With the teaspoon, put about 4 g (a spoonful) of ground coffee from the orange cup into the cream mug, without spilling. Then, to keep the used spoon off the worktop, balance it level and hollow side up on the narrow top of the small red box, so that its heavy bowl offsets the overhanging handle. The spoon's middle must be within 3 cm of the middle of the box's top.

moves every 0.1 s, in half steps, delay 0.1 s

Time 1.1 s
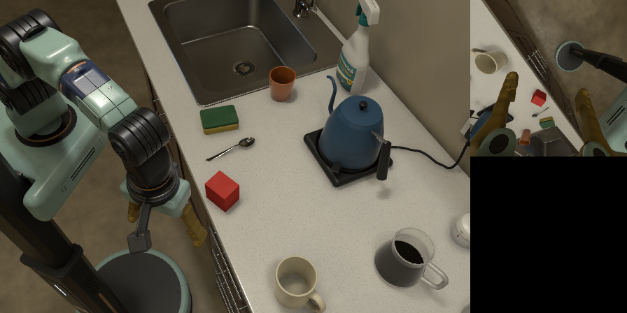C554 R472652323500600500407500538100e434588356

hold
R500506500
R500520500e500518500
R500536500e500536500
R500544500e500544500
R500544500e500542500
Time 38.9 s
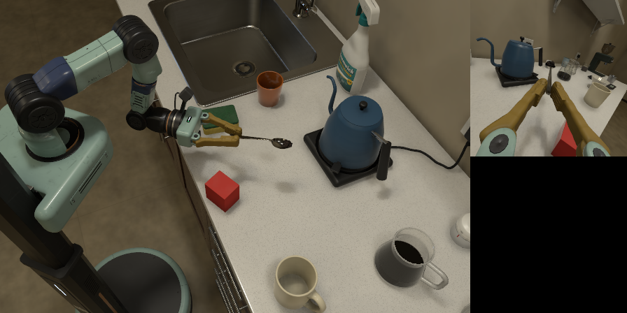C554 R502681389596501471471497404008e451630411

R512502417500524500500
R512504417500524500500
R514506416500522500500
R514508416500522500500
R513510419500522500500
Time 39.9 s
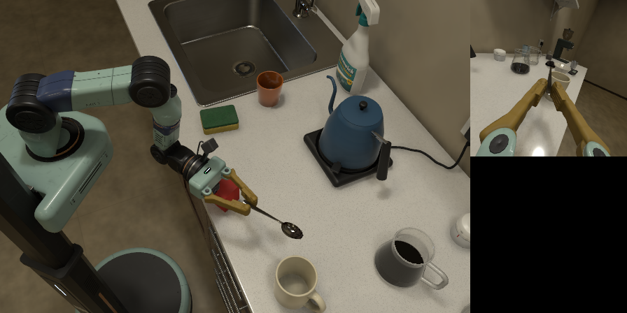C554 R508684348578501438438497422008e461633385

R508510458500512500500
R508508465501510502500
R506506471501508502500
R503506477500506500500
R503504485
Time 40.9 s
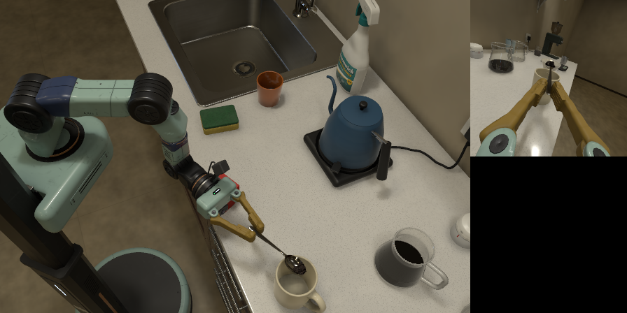C554 R510687336571502430430497429008e462636378

hold
hold
R505494497518500511500
R511490496535502521500
R516488491546504524500
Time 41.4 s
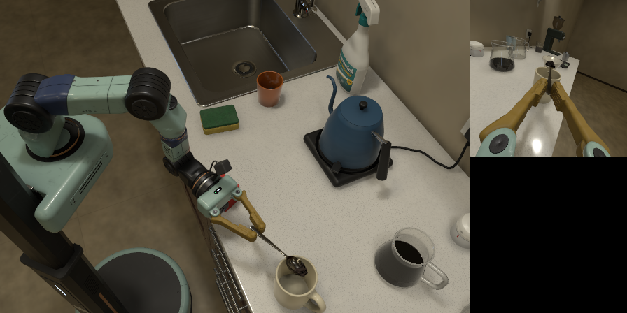C554 R511686335571511430430500429008e461632377

R516488491550506519500
R514490496553510504500
R512494500553516488500
R510496501550522478500
R510496501548524475500
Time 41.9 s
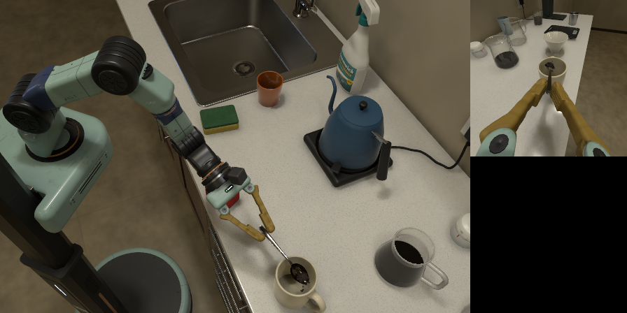C554 R515684334564545438423529443008e454613374

R507496500544524472500
R504498500542526469500
R504498500540528465500
R505496501537528465500
R503496501537528465500
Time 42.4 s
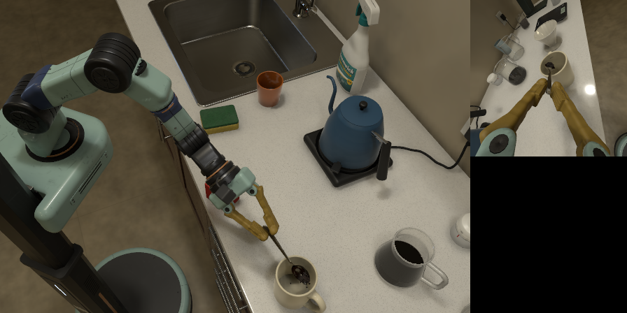C554 R516683334564551442429567481008e452610373

R503496501536528463500
R502498499536528463500
R500498500537528465500
R502496499537528465500
R502496499536530463500
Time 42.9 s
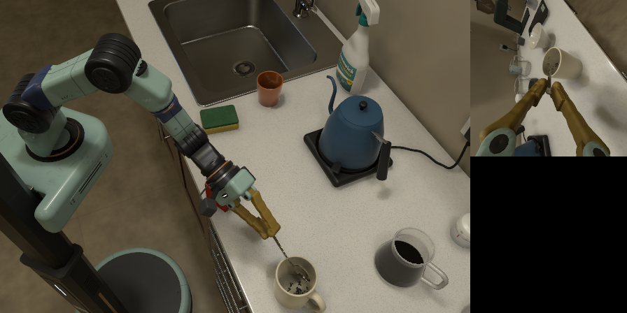C554 R517683334565549442456587523007e452611373

R502496499536530463500
R502496499537528465500
R500498500531524470500
R499498498524518477500
R499498498513510486500
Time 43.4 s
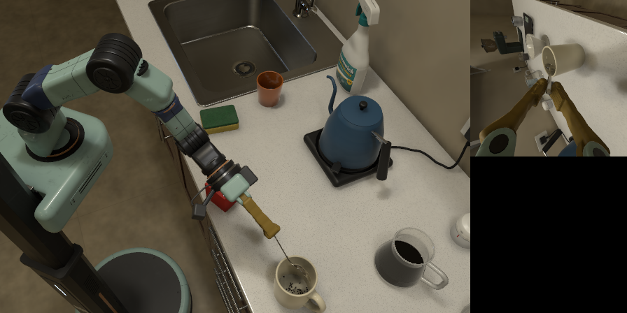C554 R517682334565546440494582557007e452611373

R500498500506504494500
R500500500
hold
R500500500497498502500
R499496503484492509500
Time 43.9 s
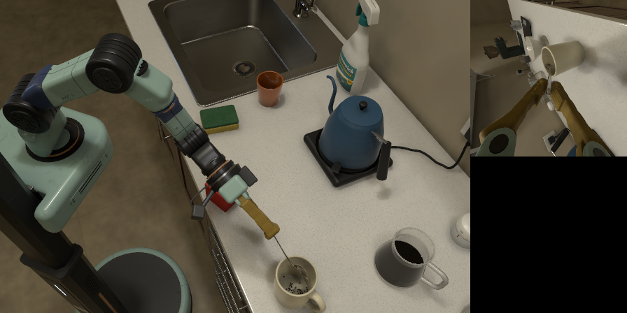C554 R517682334565546440499580560007e452611373

R496492505471484517500
R494490506463478524500
R496488505461478525500
R496488505459478526500
R497490506459478526500
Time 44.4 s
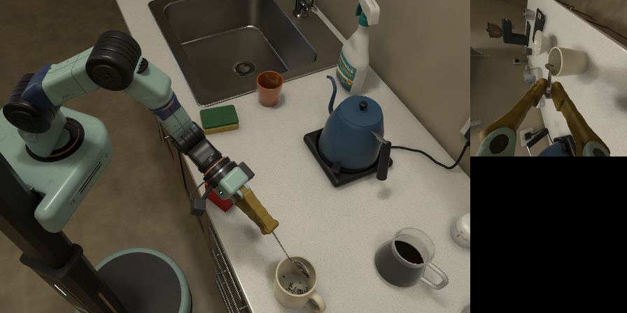C554 R516679335567541438475591533007e452610374

R495490512459478526500
R494490522462478526500
R495490542467474526500
R496490565473470525500
R495492584478466526500
